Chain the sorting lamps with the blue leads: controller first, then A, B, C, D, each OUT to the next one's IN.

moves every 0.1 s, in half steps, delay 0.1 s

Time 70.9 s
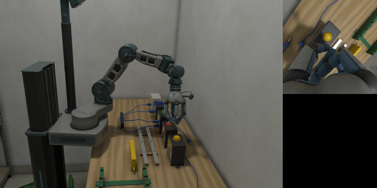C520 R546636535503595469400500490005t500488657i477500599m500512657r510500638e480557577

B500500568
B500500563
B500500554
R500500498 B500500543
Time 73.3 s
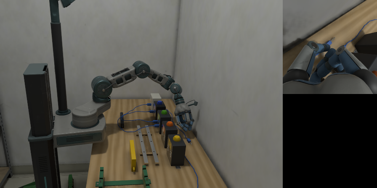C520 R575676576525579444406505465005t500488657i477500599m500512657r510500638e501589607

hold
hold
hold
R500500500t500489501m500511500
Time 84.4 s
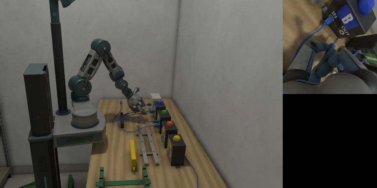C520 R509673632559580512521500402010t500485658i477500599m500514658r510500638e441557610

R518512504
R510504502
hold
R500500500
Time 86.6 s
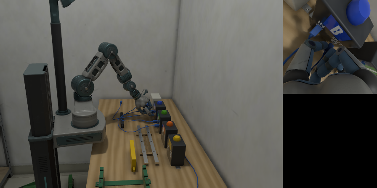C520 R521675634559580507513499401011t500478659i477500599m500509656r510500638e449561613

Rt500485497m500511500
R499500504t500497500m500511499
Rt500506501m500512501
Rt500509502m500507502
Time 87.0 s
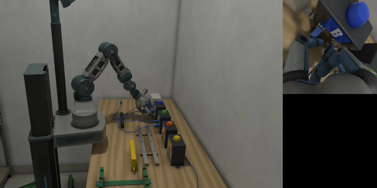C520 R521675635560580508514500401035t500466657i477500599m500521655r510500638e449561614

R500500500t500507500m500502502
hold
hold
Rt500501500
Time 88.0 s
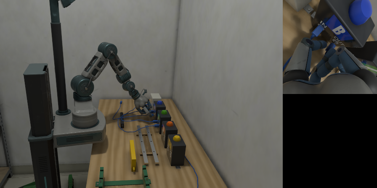C520 R518676635560580507512500401030t500475658i477500599m500525657r510500638e447561614

R484504499
R494502499500502500500
hold
R500500500
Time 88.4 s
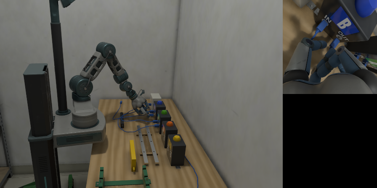C520 R515676634560580506510500400030t500475658i477500599m500525657r510500638e445562615

Rt500511500m500489501
Rt500513500
Rm500489500
hold
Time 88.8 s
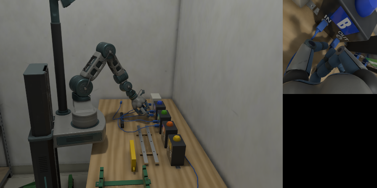C520 R515676634560580506510500400011t500486658i477500599m500516658r510500638e445562615

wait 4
Rt500501499
Rt500502499
hold
hold
R510500500
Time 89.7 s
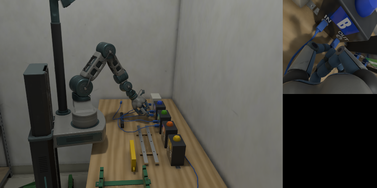C520 R515676634560580506510500400005t500489657i477500599m500512658r510500638e445562615

R520500502t500501500
R524498501m500499500
R528496502t500500501m500498500
R530496503t500499501
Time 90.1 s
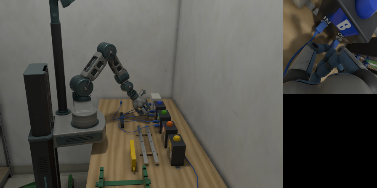C520 R518676635559580506510500401004t500489658i477500599m500512658r510500638e448562615

R526496502t500498501m500497499
R518496502t500498500m500496499
Rm500496498
hold
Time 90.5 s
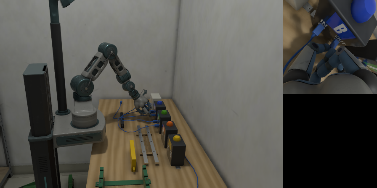C520 R519676634559581506510499401004t500488657i477500599m500511657r510500638e449562615

R518496504
R514494503
R496482501
R475464503501498496500
R454438514500490500500t500503499m500501500
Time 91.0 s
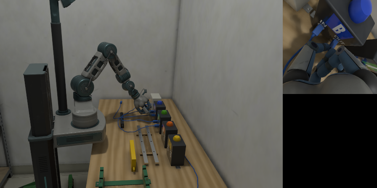C520 R517673635560580506511500401004t500487658i477500599m500509657r510500638e445560614

R446422531500482502500t500502499
R442434561500466502500t500501500
R438456587500452502500
R435472598500446502500
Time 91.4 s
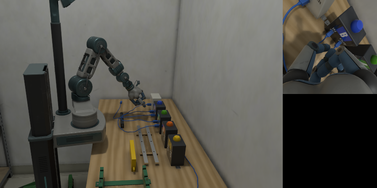C520 R504659647556580520534500406004t500488658i477500599m500512657r510500638e431552607

R434478596499446504500
R434486594499444504500
R432494594499444504500e492504507
R434500594500444502500e500508516
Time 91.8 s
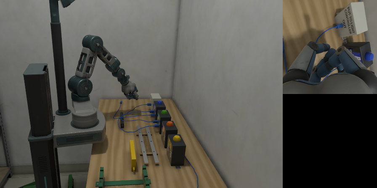C520 R489656668542582539569500427005t500488658i477500599m500512657r510500638e427551607

R436504595500444502500e509510523
R443518590500448502500
R447534581500454502500
R454544572500460502500
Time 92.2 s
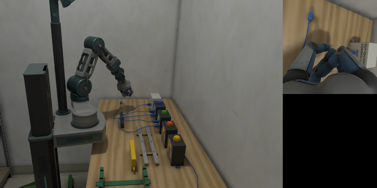C520 R475660688524583551591499459005t500488658i477500599m500512657r510500638e430554614

R459548565500464502500
R462552559500466502500
R465552556500468502500
R469546548500472500500
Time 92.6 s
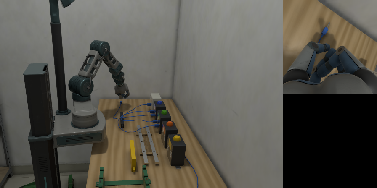C520 R466671701509584554599500484005t500488658i477500599m500512657r510500638e437562626

R475538540500476500500
R485520521
hold
R500500500
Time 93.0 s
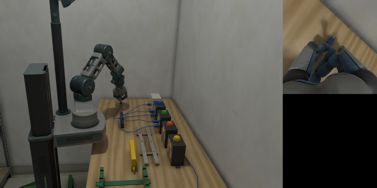C520 R462676707503584554600500494005t500488658i477500599m500512657r510500638e439566630

hold
Rt500489500m500511500
R500498498t500488500
Rm500511500
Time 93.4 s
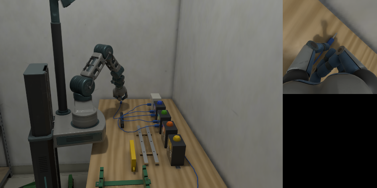C520 R462676707503584554600500494020t500480658i477500599m500519657r510500638e439567630

R500500500500498500500
R500500500
R500500498500500500500m500501500
hold
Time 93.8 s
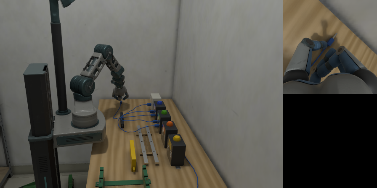C520 R462676707503584554600500495029t500476658i477500599m500524657r510500638e439566630

R500500500
hold
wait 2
R502510511
R501522523
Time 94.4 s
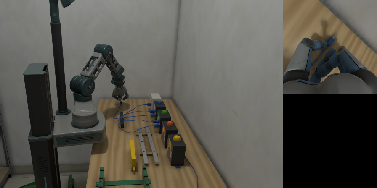C520 R462678708503584554600500495029t500476658i477500599m500524657r510500638e440567631

R501532525
R502532521
R501528515
R500524508
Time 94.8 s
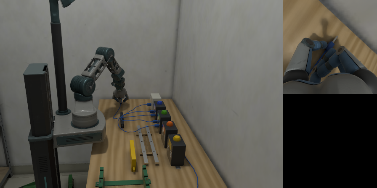C520 R462684712503584554600500495029t500476658i477500599m500524657r510500638e442573636

R499514504
hold
hold
hold
Rt500508500m500486498
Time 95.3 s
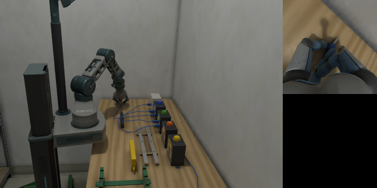C520 R462686713503584554600500495029t500477658i477500599m500524657r510500638e442574637

hold
Rm500485497
Rm500484494
Rt500504498m500483493
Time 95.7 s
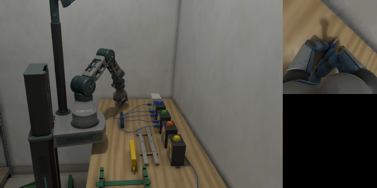C520 R462686713503584554600500495012t500481659i477500599m500512656r510500638e442574637

Rt500507497m500484493
Rt500511495
Rt500515493
Rt500518490
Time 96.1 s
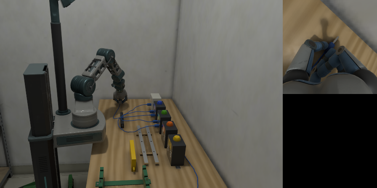C520 R462686713503584554600500495011t500481659i477500599m500510657r510500638e442574637

Rt500521489
hold
R500502500
hold
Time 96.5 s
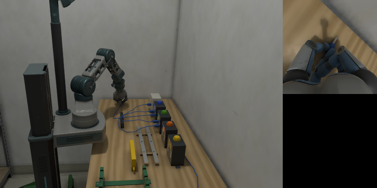C520 R462685713503584555600500495010t500485657i477500599m500514659r510500638e442574637

R502498498
R501474496
R503444488
R508418463498506500500
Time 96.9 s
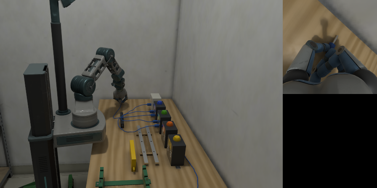C520 R462680711503584554600500495010t500487656i477500599m500516660r510500638e441570634

R518408438498512502500
R526410420496516501500
R532418409496520501500e461442418
R533422405494522501500
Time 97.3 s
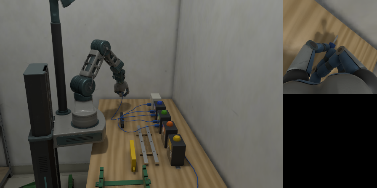C520 R468661695509585552599500483010t500487656i477500599m500516660r510500638e434556618

R531422404494522501500
R536422403493522503500
R536424401493522503500
R536430399493524503500
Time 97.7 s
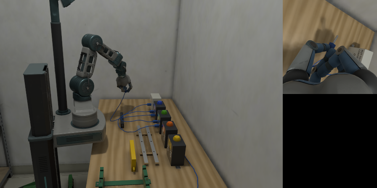C520 R476642672517587546594500465010t500487656i477500599m500516660r510500638e424547601

R537438396493528503500
R540452390493530503500
R543464387493532503500
R546476385495536505500
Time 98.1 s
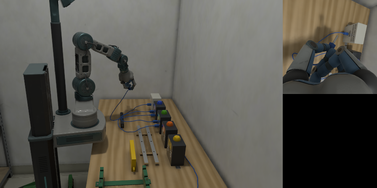C520 R484633651524589540585500448010t500487656i477500599m500516660r510500638e414545590

R544486383495540505500
R545494381493540505500
R545500381493540505500
R547502379495540505500
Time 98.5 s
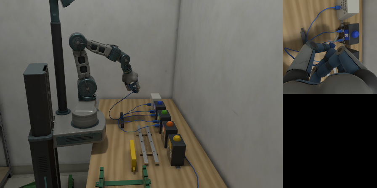C520 R494631626531591528567500425010t500487656i477500599m500516660r510500638e409546589

R547502379495540503500
R543508380497540503500
R538514381497538503500
R536522383498538502500e543494507
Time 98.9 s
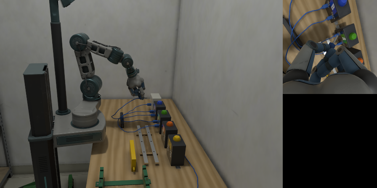C520 R504633599536592517542501409010t500487656i477500599m500516660r510500638e414547593

R532532384498536498500e549492499
R523542384499534496500e555496492
R523550386499534494500
R521556388499532494500
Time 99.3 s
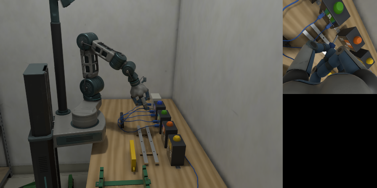C520 R510641574541591507517500401010t500487656i477500599m500516660r510500638e426545592

R518556389499530494500
R518560389500526492500
R518562389500522492500
R516564391498514489500
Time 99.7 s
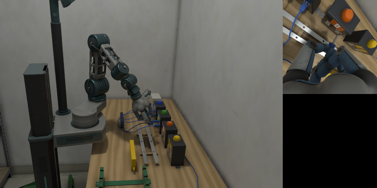C520 R514654550546589500497501400010t500487656i477500599m500516660r510500638e444546581

R515568393498506489500
R517570405499496487500
R520568420498488489500
R522558445497488493500
